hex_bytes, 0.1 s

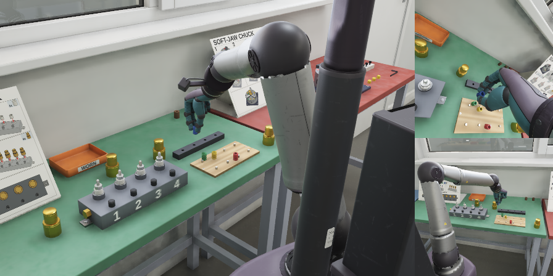R -22 519 1118, -1 100 1, -53 -2 85, 7, tips 15 34 124, 24 55 125, 7 57 125, -10 42 60, -22 40 54. Base. Camera 644, 1 44 90, 100 -2 0

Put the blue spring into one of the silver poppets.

9197C07F17EA802802FFF800800800800800800800800800800800800800800800800800800
